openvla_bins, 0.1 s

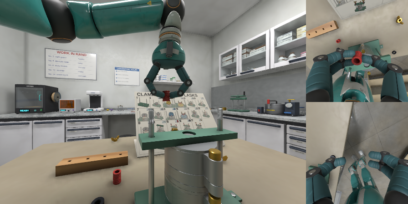R 390 86 113, 0 100 1, 56 1 -83, 48, tips 0 -33 130, 12 33 131, -12 32 131. L 35 -10 282, -6 100 1, 99 6 -8, 12, tips 0 17 129, 12 -12 131, -12 -12 131. Base. Head 21 0. Camera 213, 0 -100 0

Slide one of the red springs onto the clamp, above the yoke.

128 128 128 128 128 128 97 128 128 128 128 128 128 128 128 128 146 123 117 128 128 128 0 128 128 128 128 128 128 128 128 128 128 128 128 128 128
